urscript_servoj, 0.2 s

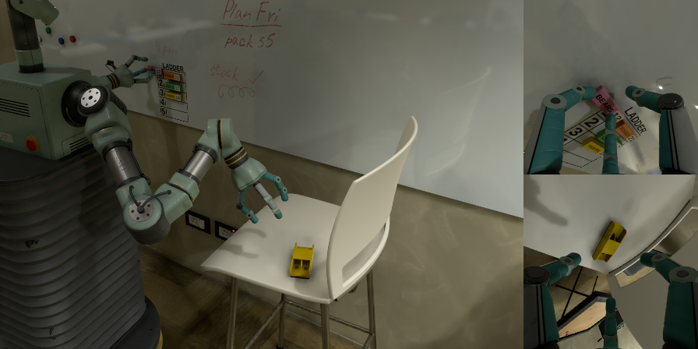R joints -49 43 76 130 91 -134 103, 127 -675 860, 11 -56 -82, 25 -79 57, 95, tips 0 -56 146, 48 28 146, -48 28 146. L joints 69 46 -83 97 -28 -42 -58, 722 193 995, 94 -30 15, -15 2 99, 50, tips 0 33 146, 27 -17 146, -29 -17 147. Torso joints 265. Base. Camera -886 -1164 1521, 80 41 -44, 46 -89 0
servoj([-0.8502, 0.7535, 1.3204, 2.2773, 1.5970, -2.3303, 1.7971]) # right
rq_move(84) # right
set_thumb([0.000, -0.056, 0.146]) # right
set_index([0.048, 0.028, 0.146]) # right
set_middle([-0.048, 0.028, 0.146]) # right
servoj([1.2111, 0.8012, -1.4406, 1.6866, -0.4837, -0.7308, -1.0124]) # left
rq_move(166) # left
set_thumb([0.000, 0.033, 0.146]) # left
set_index([0.027, -0.017, 0.146]) # left
set_middle([-0.029, -0.017, 0.147]) # left
set_torso([0.265])
set_base([0.000, 0.000, 0.0000])

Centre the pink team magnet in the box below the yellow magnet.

servoj([-0.8492, 0.7525, 1.3211, 2.2769, 1.5966, -2.3296, 1.7952]) # right
set_middle([-0.049, 0.028, 0.146]) # right
servoj([1.2123, 0.7763, -1.4635, 1.7517, -0.2882, -0.8945, -1.0983]) # left
set_index([0.028, -0.016, 0.147]) # left
set_middle([-0.029, -0.016, 0.147]) # left
